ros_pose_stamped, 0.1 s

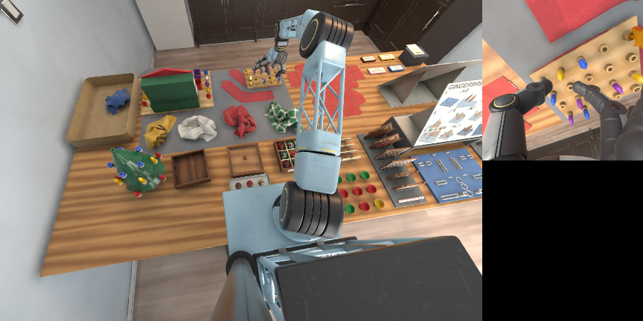R 965 -170 869, 12 0 -99, 52 85 7, 33, tips 0 -29 176, 30 124 157, 0 27 178, -30 125 157. Base. Camera 1 194 1655, 43 -7 -90, -16 -99 0
pose: {position: {x: 0.9651, y: -0.1702, z: 0.8688}, orientation: {x: 0.274, y: 0.960, z: 0.018, w: 0.058}}
gripper: {position: 0.0325}
thumb: {thumb_x: 0.0000, thumb_y: -0.0290, thumb_z: 0.1758}
index: {index_x: 0.0303, index_y: 0.1244, index_z: 0.1569}
middle: {middle_x: 0.0000, middle_y: 0.0268, middle_z: 0.1783}
ring: {ring_x: -0.0303, ring_y: 0.1246, ring_z: 0.1570}
base: {forward: 0.0000, left: 0.0000, turn_left: 0.000}

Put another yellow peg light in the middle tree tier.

pose: {position: {x: 0.9650, y: -0.1712, z: 0.8566}, orientation: {x: 0.275, y: 0.959, z: 0.018, w: 0.059}}
gripper: {position: 0.0287}
thumb: {thumb_x: 0.0000, thumb_y: -0.0260, thumb_z: 0.1758}
index: {index_x: 0.0303, index_y: 0.1241, index_z: 0.1573}
middle: {middle_x: 0.0000, middle_y: 0.0228, middle_z: 0.1783}
ring: {ring_x: -0.0303, ring_y: 0.1240, ring_z: 0.1568}
base: {forward: 0.0001, left: 0.0000, turn_left: 0.000}
